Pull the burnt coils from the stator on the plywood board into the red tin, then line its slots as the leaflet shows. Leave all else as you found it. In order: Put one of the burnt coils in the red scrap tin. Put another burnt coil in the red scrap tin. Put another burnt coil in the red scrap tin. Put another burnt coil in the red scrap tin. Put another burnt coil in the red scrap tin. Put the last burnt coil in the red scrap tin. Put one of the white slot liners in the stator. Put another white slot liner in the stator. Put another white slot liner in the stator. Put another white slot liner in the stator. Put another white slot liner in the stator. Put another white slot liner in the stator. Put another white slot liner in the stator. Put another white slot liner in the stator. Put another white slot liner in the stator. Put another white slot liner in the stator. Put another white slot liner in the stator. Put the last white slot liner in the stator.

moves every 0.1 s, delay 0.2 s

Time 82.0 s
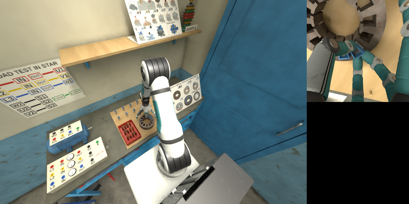C548 R484704392500600498494502600015t500483647i589471645m509511646r491512646l411471645e502555341

hold
hold
Rt500507497m501496499r499495499
Rt500501500m500499500r501500500
Rt500499500m500501500r500501500
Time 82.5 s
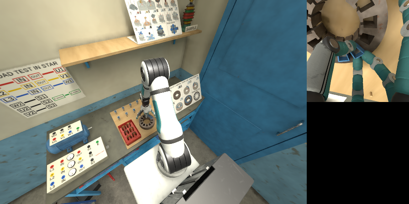C548 R484705392500600499494501600015t500483647i589471645m509511646r491512646l411471645e502556342

Rm501501500r499501500
Rt500500499r498501500
R501498499t500500499m502501500r498501500
R501493499t500496499i502499499m504505500r495505500l498499499
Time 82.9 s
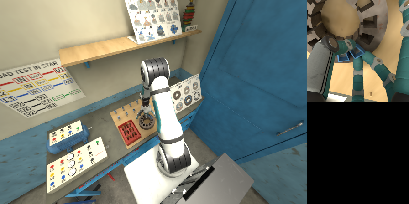C548 R484705392500600499494501600018t500480647i589471645m509513646r492513646l411471645e502556342

R499486500t500492499i512496493m507508500r493509500l488496493
R493478504500497500500t500492499i516495491m505507500r495507500l484495490
R485474508500492500500t500497500i516495490l484495489
R472480515500486500500i512496491l488496491
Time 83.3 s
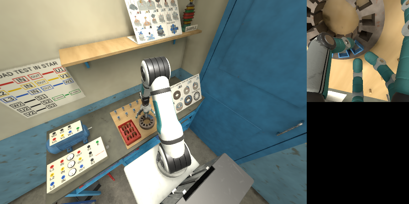C548 R483700393500600499492501600033t500474646i598468640m514519646r486519646l402468641e502553339

R462491520500482500500l491497493
R456498523500480500500t500501500i507498494
R456499523501480500500l496499497
R459502522501480501500
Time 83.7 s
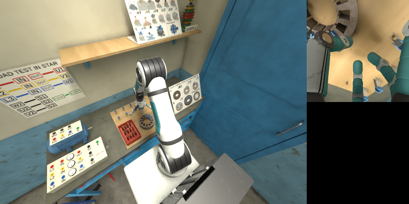C548 R468695401501600499468501595036t500474646i608465634m515521646r485521646l389464631e496557340

R463506519501482501500i503499497
R476512513501488501500
R489514506501494501500
R498510502
